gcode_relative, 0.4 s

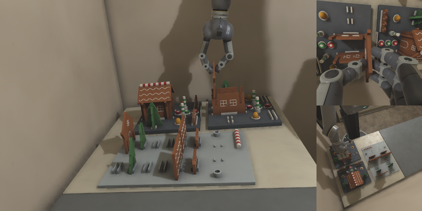R 524 -324 197, 18 -2 -98, 97 -13 18, 2, tips 0 -14 175, 30 11 178, 0 11 178, -30 12 178. Base. Camera 650 856 446, 9 -95 -30, -99 -5 -13

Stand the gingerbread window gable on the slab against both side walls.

G91 G1 X0.3 Y-0.3 Z-9.5 A0.1 B0.2 C-0.3 S0.0
M100 (index) 0.0 -0.9 -1.2
M100 (middle) 0.0 -1.1 -0.2
